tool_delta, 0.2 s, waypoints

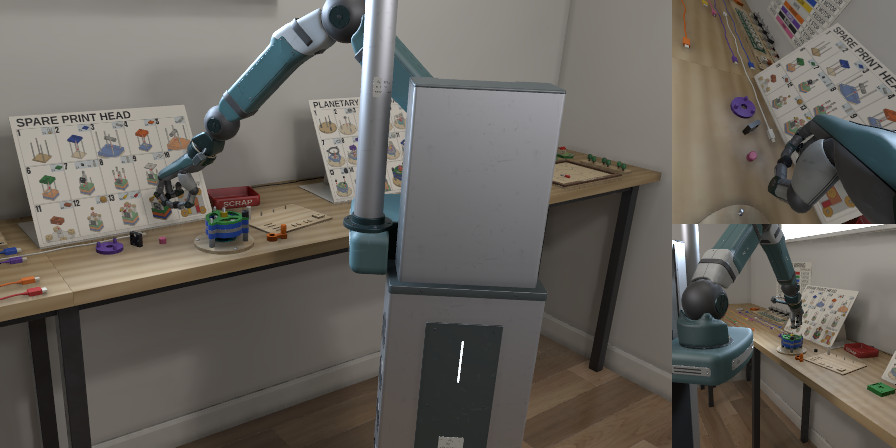R -341 484 1442, 1 100 -1, -94 1 34, 3, tips 18 34 106, 19 58 108, 7 45 62. Base. Camera 558, 1 33 94, 100 -4 0

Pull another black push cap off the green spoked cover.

R494530540498500501497t500502499i501494497m500500501 B500500500
